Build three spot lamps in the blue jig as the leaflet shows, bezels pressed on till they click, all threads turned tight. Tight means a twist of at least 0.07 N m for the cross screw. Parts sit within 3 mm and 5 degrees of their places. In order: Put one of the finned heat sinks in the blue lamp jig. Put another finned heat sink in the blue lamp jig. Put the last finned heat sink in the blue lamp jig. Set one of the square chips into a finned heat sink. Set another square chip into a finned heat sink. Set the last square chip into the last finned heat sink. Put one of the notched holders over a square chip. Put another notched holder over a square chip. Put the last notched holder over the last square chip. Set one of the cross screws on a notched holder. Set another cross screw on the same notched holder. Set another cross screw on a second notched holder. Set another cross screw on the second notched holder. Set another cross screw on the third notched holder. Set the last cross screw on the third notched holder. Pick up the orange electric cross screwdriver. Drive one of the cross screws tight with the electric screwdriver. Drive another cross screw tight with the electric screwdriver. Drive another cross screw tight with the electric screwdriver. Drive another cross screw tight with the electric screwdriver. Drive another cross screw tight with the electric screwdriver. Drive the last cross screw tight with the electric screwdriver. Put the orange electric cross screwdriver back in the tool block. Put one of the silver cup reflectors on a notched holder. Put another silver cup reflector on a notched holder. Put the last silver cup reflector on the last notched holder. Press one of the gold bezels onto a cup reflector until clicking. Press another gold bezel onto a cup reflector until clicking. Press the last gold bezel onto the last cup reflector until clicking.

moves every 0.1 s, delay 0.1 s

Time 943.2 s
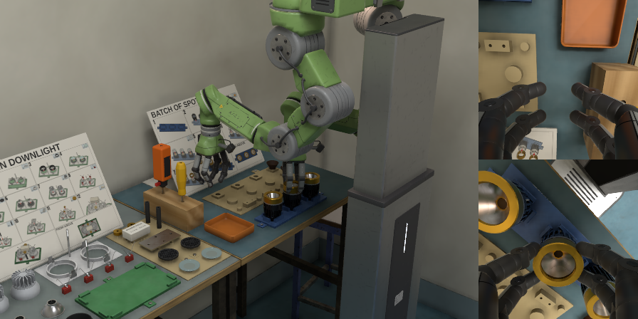C523 R541727733499600500506500400039t519473646i518528646m482529646r482472646e615679751 L479719728500600500433500426028t518522647i518478646m482478646r482522647e533666675

R501511500500499500500t499519494m500473491
hold
R501510501
hold
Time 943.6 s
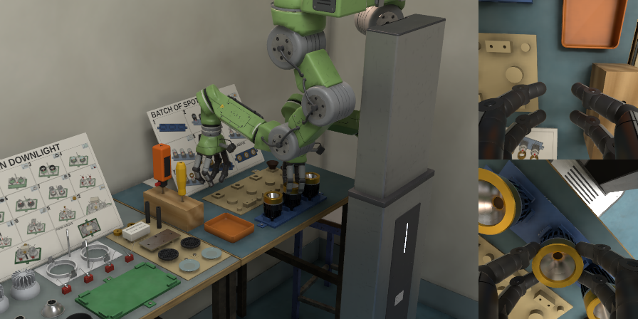C523 R541727733498600500507500400038t520473646i518527645m482528645r482471646e615679751 L479719728500600500433500426028t518522647i518478646m482478646r482522647e533666675

hold
R501507500t499510498i500486497m500486497r500515497
R501504500t499500500i500499500m500499500r500500501
R501502501t500499500i500501500m500501500r500499500
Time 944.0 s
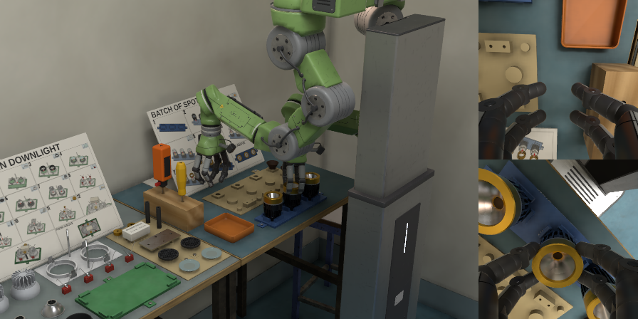C523 R541727733498600500507500400039t520472646i518527645m482528645r482470646e616679751 L479719728500600500433500426028t518522647i518478646m482478646r482522647e533666675

R501500501t500499500i500501500m500501500r500499500
R500495500t500498500i500501500m500501500r500499500
R500488500t500497500i500502500m500501500r500498500
R501479503500501500500t500493500i500507500m500506500r500494500
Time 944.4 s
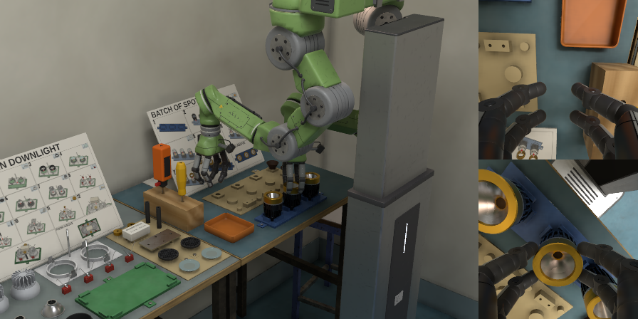C523 R541726733499600500507500400044t520470646i518530646m482531646r482468646e615679751 L478719728500600500433500426028t518522647i518478646m482478646r482522647e533666675

R501474509t499493500i500507501m500506501
R500477524500503500500t499495500r500496500
R499482539500505500500
R499488550500506499500
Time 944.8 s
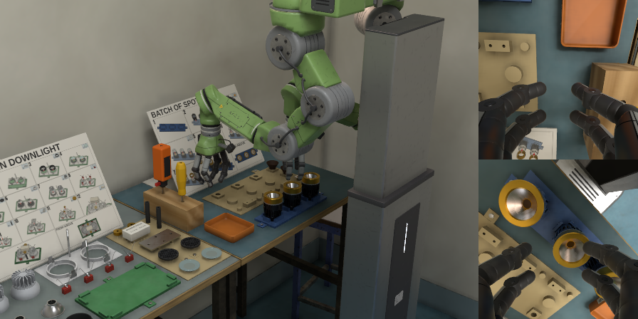C523 R542716741499600499503500400058t519463646i518536646m482537647r482463646e615676750 L479719728500600500433500426028t518522647i518478646m482478646r482522647e533666675

R499492556501506499500
R498493559501506500500
R498493559501507500500
R499494554502507499500
